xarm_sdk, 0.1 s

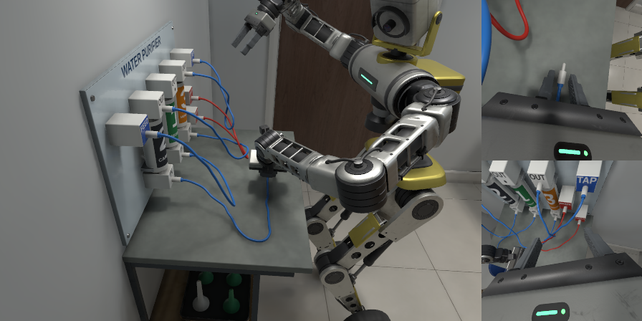R 454 -203 346, 65 16 -74, 24 -97 0, 82. L 383 30 17, -12 -55 -83, -98 22 0, 28. Base. Camera 556 849 616, -9 -83 -55, -100 10 1
right.set_servo_cartesian([454.0, -203.2, 346.3, 179.9, -41.9, 13.7])
right.set_gripper_position(637)
left.set_servo_cartesian([383.1, 30.2, 17.0, -180.0, -34.3, -102.8])
left.set_gripper_position(215)
base.move(0.0, 0.0, 0.0)

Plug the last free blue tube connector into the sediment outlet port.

right.set_servo_cartesian([454.3, -203.5, 346.0, 179.9, -41.9, 13.7])
left.set_gripper_position(0)
